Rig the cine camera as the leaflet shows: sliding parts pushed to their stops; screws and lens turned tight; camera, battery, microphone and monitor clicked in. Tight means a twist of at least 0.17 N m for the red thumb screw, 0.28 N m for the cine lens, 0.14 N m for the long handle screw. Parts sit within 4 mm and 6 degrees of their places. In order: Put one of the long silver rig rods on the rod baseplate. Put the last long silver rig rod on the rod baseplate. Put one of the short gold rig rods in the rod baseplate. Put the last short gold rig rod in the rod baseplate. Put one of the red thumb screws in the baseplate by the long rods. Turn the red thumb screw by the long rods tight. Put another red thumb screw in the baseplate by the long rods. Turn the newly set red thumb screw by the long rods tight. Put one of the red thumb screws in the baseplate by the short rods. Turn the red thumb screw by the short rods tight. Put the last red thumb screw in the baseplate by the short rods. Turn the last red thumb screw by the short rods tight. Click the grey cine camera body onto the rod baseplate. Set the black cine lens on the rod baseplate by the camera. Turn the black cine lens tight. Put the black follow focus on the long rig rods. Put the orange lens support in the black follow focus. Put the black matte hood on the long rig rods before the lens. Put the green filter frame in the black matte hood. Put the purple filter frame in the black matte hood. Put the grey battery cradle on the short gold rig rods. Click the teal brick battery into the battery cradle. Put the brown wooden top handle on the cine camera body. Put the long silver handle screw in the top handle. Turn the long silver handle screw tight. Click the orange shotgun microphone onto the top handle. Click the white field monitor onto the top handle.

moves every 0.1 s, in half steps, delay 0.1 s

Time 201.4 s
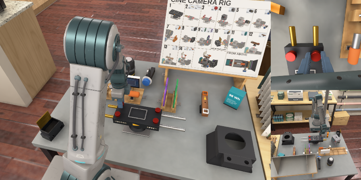C544 R473672405500600500538500593024e469551342

R502500499500626500500
R502500499500626500500
R502500499500626500500
R502500499500626500500
R500500497500626500500
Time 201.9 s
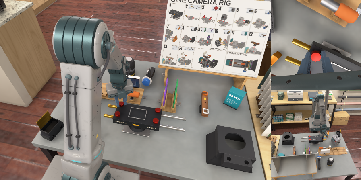C544 R473672405500600500600500509024e464551342

R499500498500626500500
R499500498500628500500
R499500498500626500500
R499500498498626501500
R499500498498626501500
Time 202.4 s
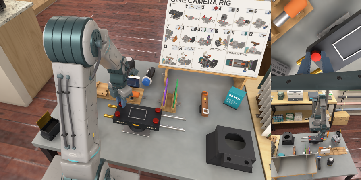C544 R474672405500600500553500415024e460551343

R499500498500626500500
R499500498500626500500
R499502498500626500500
R499502498500626500500
R499502498498626501500
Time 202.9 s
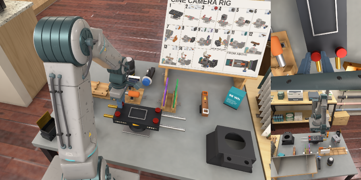C544 R474672405500600500449500414024e455551344

R499502498498614501500
R499502498498594501500
R499502498498562501500
R499502498500530500500
hold
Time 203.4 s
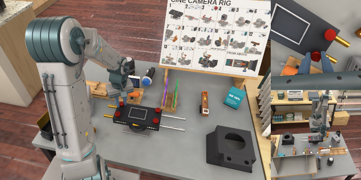C544 R474672405500600500406500467024e451551345

hold
hold
R499502498498498501511
hold
hold
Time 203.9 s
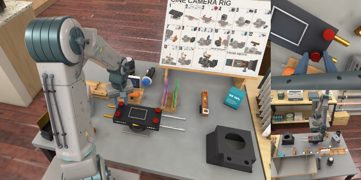C544 R473672405499600500406499467035e451552346

hold
R501498502502486499500
R501498502502460499500
R500500500500428500500
R502500499500398500500
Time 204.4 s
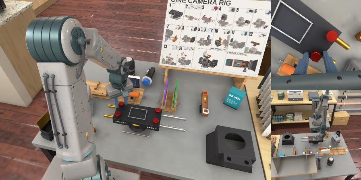C544 R473672405500600500417500444035e452551345

R500500500501382502500
R500500500501376502500
R500500500500374500500
R500500500500372500500
R500498500500374500500
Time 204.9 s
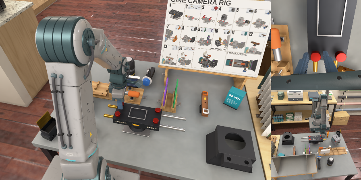C544 R473672405500600500509500400035e458551344

R502500499500374500500
R500500500502374499500
R500500500500374500500
R500498500500374500500
R501500502500374500500
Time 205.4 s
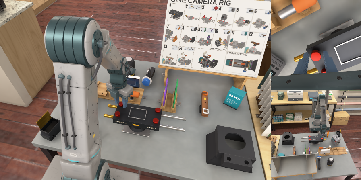C544 R474672405500600500593500463035e462551343

R500500500500374500500
R500500500500374500500
R500500500500374500500
R500500500500374500500
R500500500500374500500
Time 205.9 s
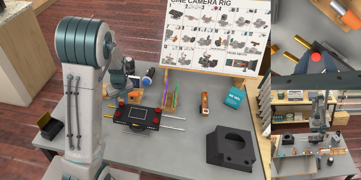C544 R473672405500600500576500566035e467551342

R500500500500374500500
R502500499500374500500
R502500499500374500500
R500500500500374500500
R500500500500374500500
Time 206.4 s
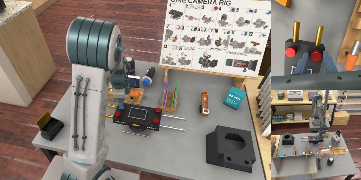C544 R473672405500600500476500597035e473551341

R500500500500374500500
R500500500500374500500
R500500500501386502500
R500500500501408502500
R500500500500438500466
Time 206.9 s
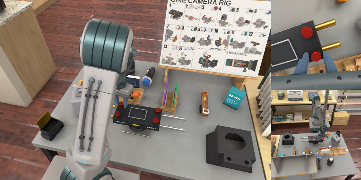C544 R474672405499600500405499532035e479552340

R500500500500470500500
R500500500500492500500
hold
R500500500500514500500
R500500500500540500500
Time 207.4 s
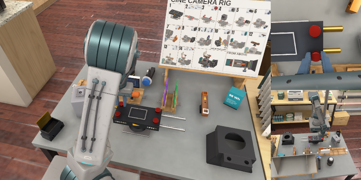C544 R473672405499600500402499522024e480553340

R500500500500570500500
R500500500500598500500
R500500500500614500500
R500500500500620500500
R502500499500622500500
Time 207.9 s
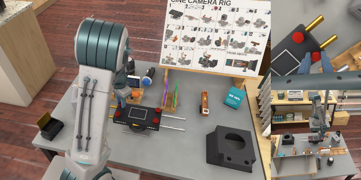C544 R473672405500600500450500586024e474552341

R502500499500622500500
R502500499500622500500
R502500499500620500500
R502500499500622500500
R502500499500622500500
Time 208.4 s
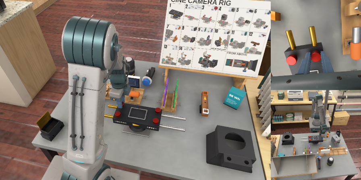C544 R473672405500600500551500586024e468551342

R502500499500622500500
R502500499500620500500
R500500497500622500500
R500500497500622500500
R500500497500622500500
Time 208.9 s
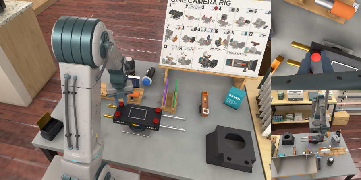C544 R473672405500600500600500498024e464551343

R500500497500620500500
R500500497500620500500
R500500497501622502500
R499500498501622502500
R499500498500622503500
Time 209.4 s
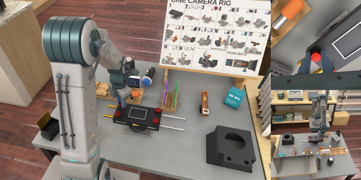C544 R474672405500600500548500412024e459551344

R499500498498620501500
R499500498500622500500
R499502498500622500500
R499502498498622501500
R499502498498612501500
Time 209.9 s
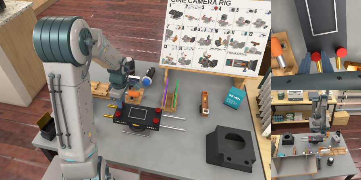C544 R473672405500600501448500414024e454551345

R499502498498592501500
R499502498500562500500
R500500497500532500500
hold
hold
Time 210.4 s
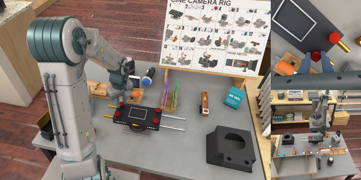C544 R474672405499600501415500447024e452551345

R499500498497524500500
R499500498497544500500
R499500498500538500500
hold
hold
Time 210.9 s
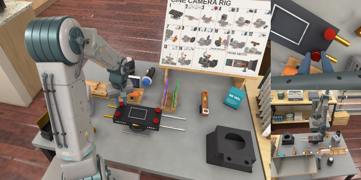C544 R473672405500600501406500467024e451551345

hold
R500500497498500501511
hold
hold
hold
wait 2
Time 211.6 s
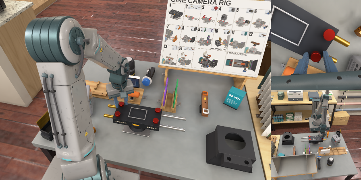C544 R473672405499600500406499467035e451552345

R500488500
R498476501502496499500
R493468504502486499500
R484470506500474500500
R472478511500458500500
R462484511500444500514
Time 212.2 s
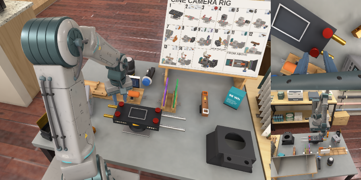C544 R471666406499600501410500456035e451550341

R457490511500432500500
R455490512500428500514
R456490514500426500500
R456490514500426500507
R458490512500424500500
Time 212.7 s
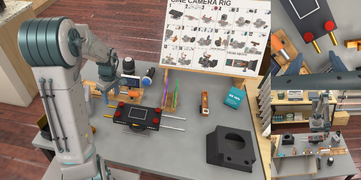C544 R460663409500600500452500413070e450549340

R458490512500424500507
R458490512500424500500
R458490512500426500506
R458492512500426500500
R458492512500426500514
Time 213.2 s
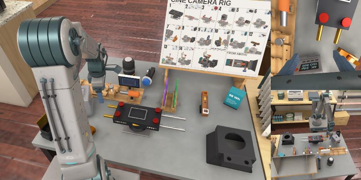C544 R450661412500600500515500401083e450550340

R456492514500426500500
R455494512500426500507
R455494512500424500500
R455494512500424500500
R456496514500426500500
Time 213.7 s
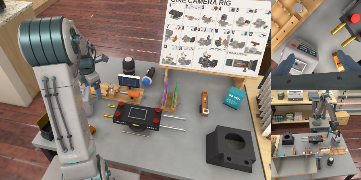C544 R438659415500600500573500431104e448551343

R456498514500426500500
R458500512500428500500
R458502512500430500500
R462506511500438500500
R468510509501450502500
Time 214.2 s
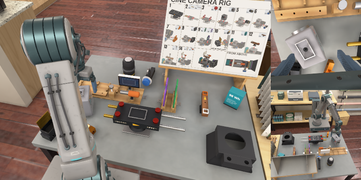C544 R427659418500600500599500488104e447552347

R478510505501466502500
R487508503500478500500
hold
R498502501500496500500
hold
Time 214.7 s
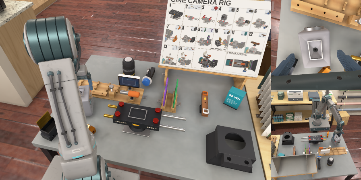C544 R423661419500600500599500511104e447553349

hold
hold
R500510500
R500522500498500501500
R500538500
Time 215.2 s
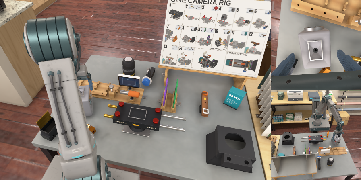C544 R423663419500600500599500511104e447554350

R498548501
R499554498
R499554498
R500542500
R500530500
